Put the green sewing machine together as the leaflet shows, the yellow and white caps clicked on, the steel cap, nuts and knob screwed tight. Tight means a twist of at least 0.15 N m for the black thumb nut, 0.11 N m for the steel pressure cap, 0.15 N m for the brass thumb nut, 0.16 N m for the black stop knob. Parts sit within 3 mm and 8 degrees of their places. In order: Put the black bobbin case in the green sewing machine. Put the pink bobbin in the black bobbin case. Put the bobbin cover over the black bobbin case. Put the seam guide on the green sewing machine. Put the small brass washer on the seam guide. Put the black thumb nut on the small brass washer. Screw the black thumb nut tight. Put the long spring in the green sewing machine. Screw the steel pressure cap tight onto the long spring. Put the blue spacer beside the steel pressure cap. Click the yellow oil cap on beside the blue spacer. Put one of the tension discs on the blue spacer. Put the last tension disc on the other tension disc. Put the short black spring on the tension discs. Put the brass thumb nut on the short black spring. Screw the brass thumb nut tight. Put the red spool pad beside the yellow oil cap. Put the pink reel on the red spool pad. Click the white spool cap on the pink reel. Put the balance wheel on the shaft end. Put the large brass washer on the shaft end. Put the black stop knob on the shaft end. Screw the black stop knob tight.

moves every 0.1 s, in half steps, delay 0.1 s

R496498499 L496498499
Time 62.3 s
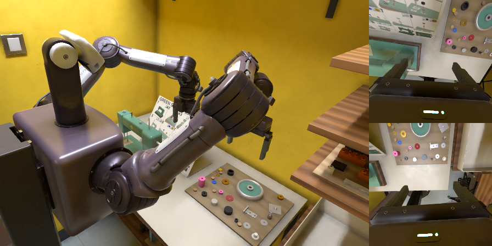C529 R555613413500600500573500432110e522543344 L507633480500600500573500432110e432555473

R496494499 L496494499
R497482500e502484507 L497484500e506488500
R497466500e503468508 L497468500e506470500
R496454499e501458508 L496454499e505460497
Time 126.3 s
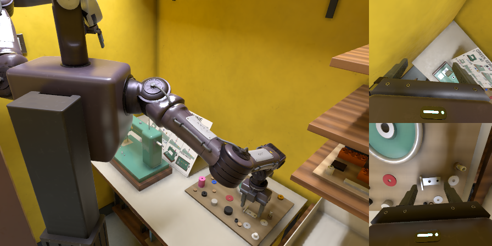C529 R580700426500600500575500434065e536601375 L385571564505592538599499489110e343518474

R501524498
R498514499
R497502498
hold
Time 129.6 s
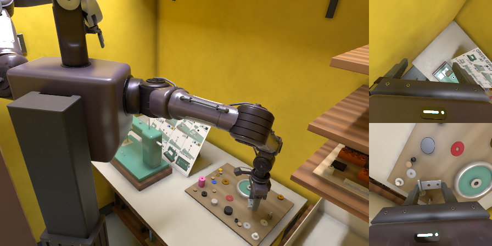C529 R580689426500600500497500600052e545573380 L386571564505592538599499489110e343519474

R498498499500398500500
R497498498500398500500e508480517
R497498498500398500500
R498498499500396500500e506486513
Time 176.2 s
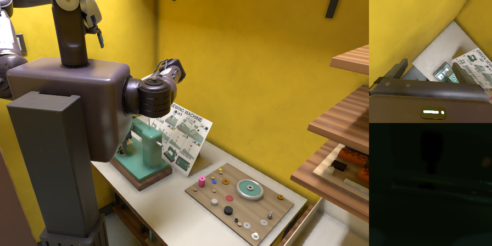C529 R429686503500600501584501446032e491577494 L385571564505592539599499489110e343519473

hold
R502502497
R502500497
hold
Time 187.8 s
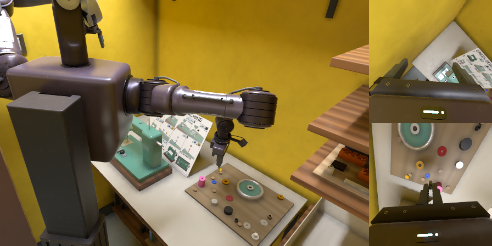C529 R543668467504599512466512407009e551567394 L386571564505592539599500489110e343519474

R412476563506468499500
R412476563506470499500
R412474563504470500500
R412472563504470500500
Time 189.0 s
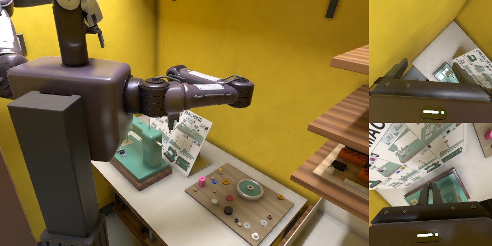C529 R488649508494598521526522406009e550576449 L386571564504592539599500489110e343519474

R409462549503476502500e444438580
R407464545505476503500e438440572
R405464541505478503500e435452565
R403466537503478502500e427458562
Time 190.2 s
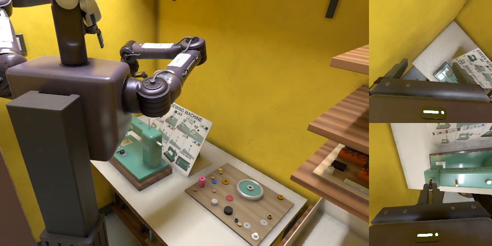C529 R431632529480596521565529430009e511553485 L385571564505592539599499489110e342518474

hold
R502502497
hold
hold
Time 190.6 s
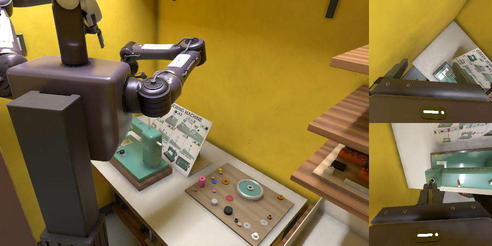C529 R430633530479595522566530431009e511553485 L385571564505592539599499489110e342518474

hold
hold
R504498498
R505498496
hold
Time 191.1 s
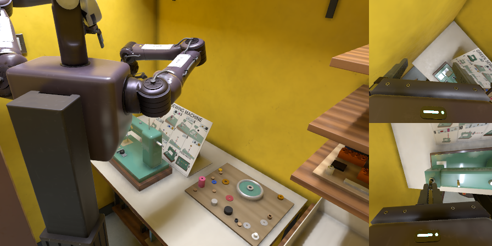C529 R430633530479595522566530431009e511554485 L385571564505592539599499489110e342518474

hold
hold
R498502499
R497506498
R498508496
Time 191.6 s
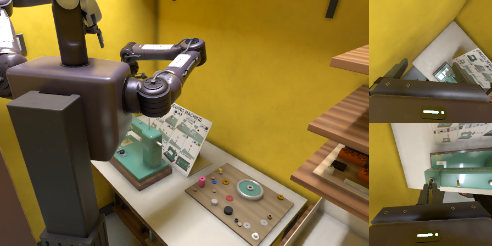C529 R430634530479595522566530431009e511554485 L385571564505592539599499489110e342518474

R499506497
R502504497498500496500
R502504497494500494500
R498502499491500492500
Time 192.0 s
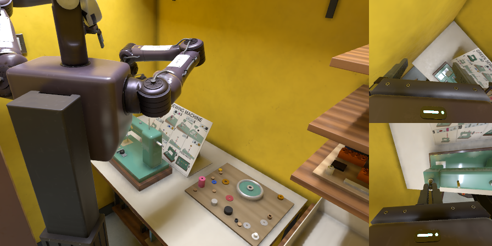C529 R430635529481596519566527430009e509554486 L385571564505592539599499489110e342518474

R496502502487500487500e452482512
R496500502485500486500e441470510
R496500502485500486500e439468506
R497500501487500487500e436472504
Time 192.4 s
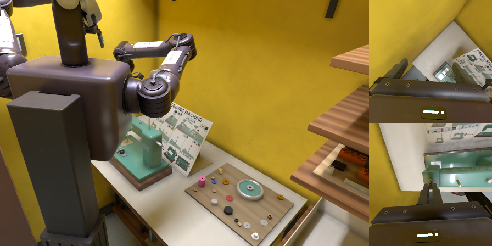C529 R429636530490599510568514428009e501550488 L385571564505592539599499489110e342518474

R497502501487500487500e437476502
R499500502489500491500
R500498500493500493500e462490500
hold
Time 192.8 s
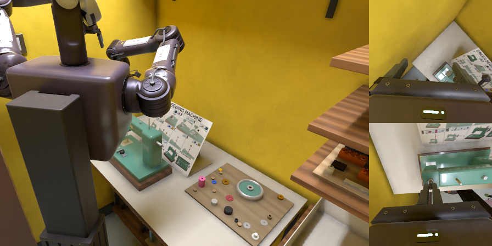C529 R428636531499600500569501427009e489545488 L385571564505592539599499489110e342518474

R501498498
hold
hold
hold
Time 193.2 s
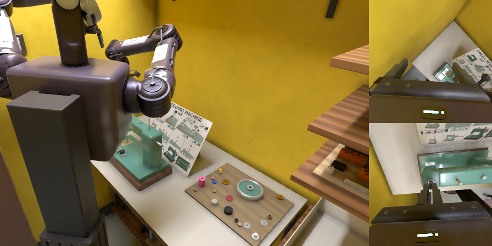C529 R428636531500600500569500428009e486544488 L385571564505592539599499489110e342518474

hold
R502500497
R502502497
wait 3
R501510498
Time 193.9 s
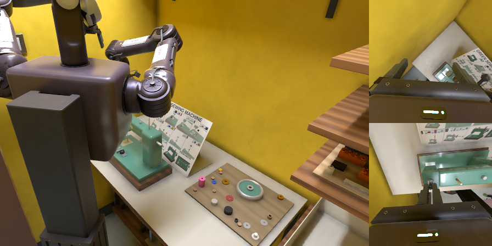C529 R428637531500600500569500428009e486544488 L385571564505592539599499489110e342518473

R501522498
R502528497
R502524497
R502514497
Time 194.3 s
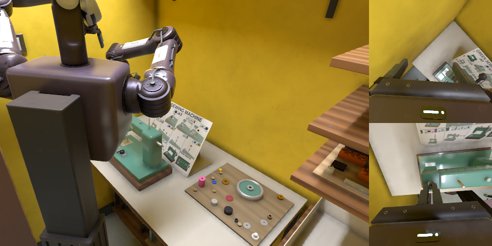C529 R428641531500600500569500428009e486546489 L385571564505592539599499489110e342518473

hold
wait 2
R501498498
R501498498500500500530
hold
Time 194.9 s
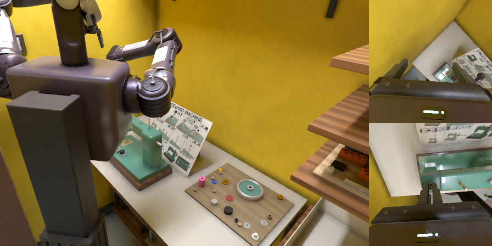C529 R428643531500600500569500428009e486547489 L385571564505592539599499489110e342518473

hold
hold
hold
hold
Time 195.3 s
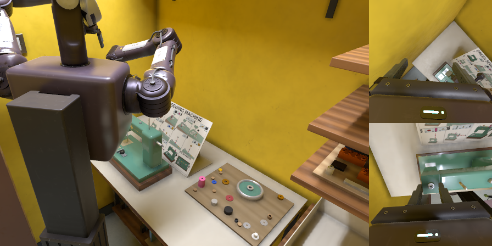C529 R428643531500600500569500428039e486547489 L385571564505592539599499489110e342518473

R504490498
R504476498
R514466493500502500500
R533464485500506500500
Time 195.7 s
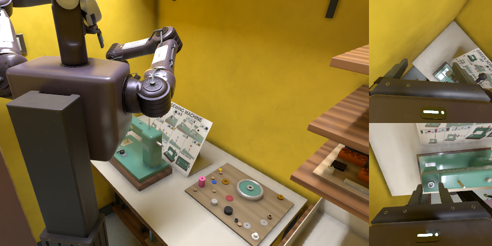C529 R429639531500600500569500428039e486546489 L385571564505592538599499489110e342518473

R558470476500512500500
R585484464500516500500
R600496459500520500500
R603506457500522500500
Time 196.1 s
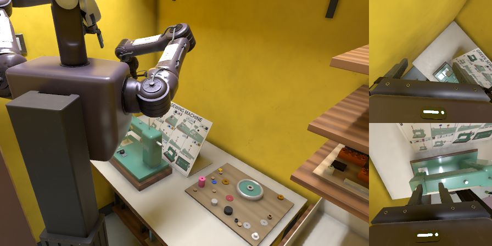C529 R443634526500600500561500421039e499542485 L385571564505592539599499489110e342518473

R601516458500522500500
R597526455500524500500
R591538454498524499500e574520459
R583548451498524499500e566524459
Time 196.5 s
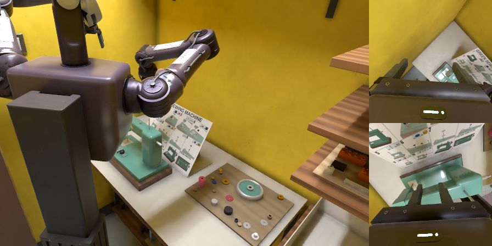C529 R465639516500600501546501411039e520544476 L385571564505592539599499489110e342518474

R579552446500528500500e566532457
R576550440500530500500
R574548436500530500500
R573546430500530500500
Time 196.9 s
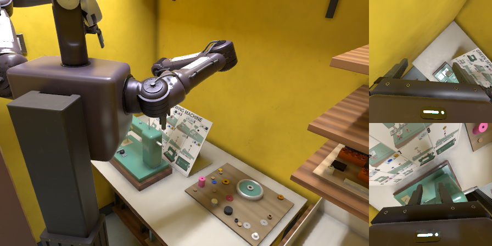C529 R485652503499600500523500403039e539553462 L385571564505592539599499489110e342518474

R571544426500532500500
R567542424498532499500e554554418
R567542424498532499500e545560410
R567540424501532498500e539562394
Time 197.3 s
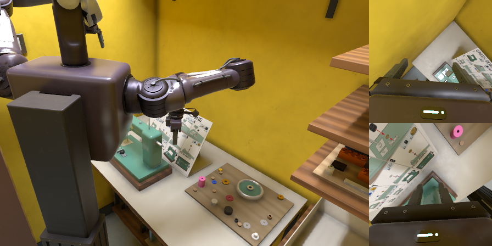C529 R498661489499600500502500400039e549561447 L385571564505592539599499489110e342518474

R566540423501532498500e531562385
R564540422500534500500e515554379
R564540422500534500500e503542381
R566538423500532500500e490524382
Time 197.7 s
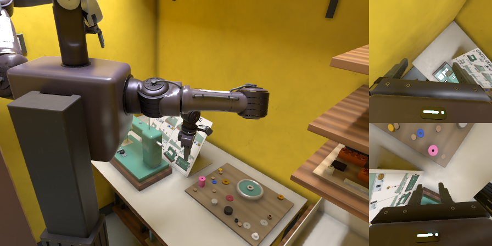C529 R513670472499600500477500403039e556575421 L386571564505592539599500489110e343519474

R567538422498532499500e482506391
R567538422499534497500e472502399
R565540425501534498500e468498406
R563542424500532500500e466498416
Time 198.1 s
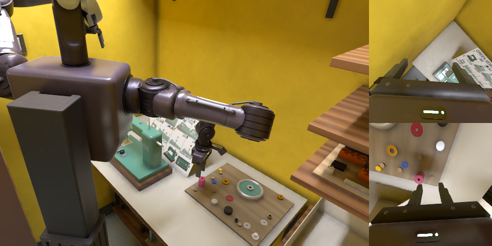C529 R529679455500600500453500412039e552578394 L386571564505592538599500489110e343519474

R561546427500530500500e472488444
R553552436500528500500e493470481
R540550452500520500500e509464515
R521540475501510498500e517480530
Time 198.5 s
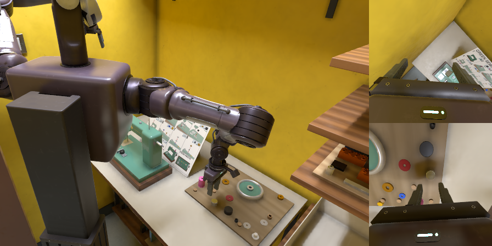C529 R542691439500600500434500425039e547573383 L386571564505592539599500489110e343519474

R505526492e513490525
hold
hold
hold
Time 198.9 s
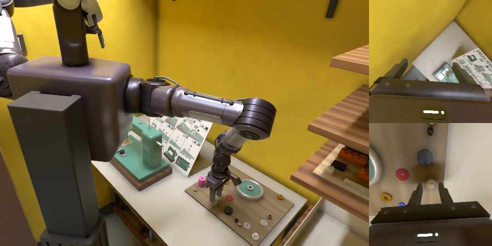C529 R543695438500600500432500426039e548571386 L386571564505592538599500489110e343519474

hold
hold
R496498502
R494498501
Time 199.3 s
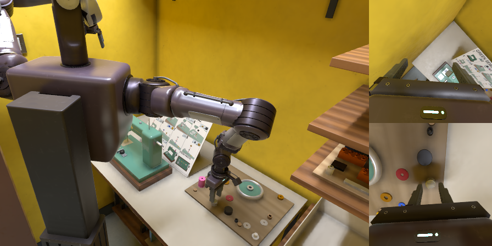C529 R543695438500600500432500426039e548571386 L386571564505592539599500489110e343519474

hold
hold
hold
R498504499
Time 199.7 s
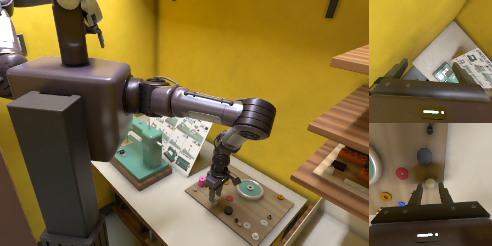C529 R543695439500600500433500426039e548571386 L386571564505592539599500489110e343519474

R499512497e511498524
R499520497
R499524497
R498520499e513502532
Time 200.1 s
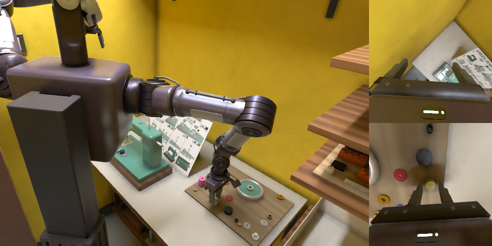C529 R543698439500600500433500426039e550571389 L386571564505592539599500489110e343519474

R498514499
R497506498500500500500
hold
hold
